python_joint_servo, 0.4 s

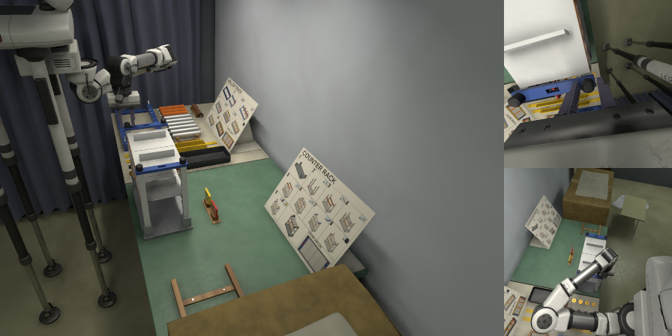R joints -13 103 63 140 61 95 -42, 367 -239 307, -1 -1 -100, -100 0 1, 33. Torso joints 676. Base. Camera 304 -1512 908, 37 75 -55, 92 -40 6
arm.servo_j([-0.233, 1.802, 1.096, 2.450, 1.057, 1.660, -0.731])
arm.gripper.move(0.033)
torso.move(0.676)
base.move(0.000, 0.000, 0.000)

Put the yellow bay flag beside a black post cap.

arm.servo_j([-0.237, 1.818, 1.068, 2.284, 1.036, 1.750, -0.594])
arm.gripper.move(0.030)
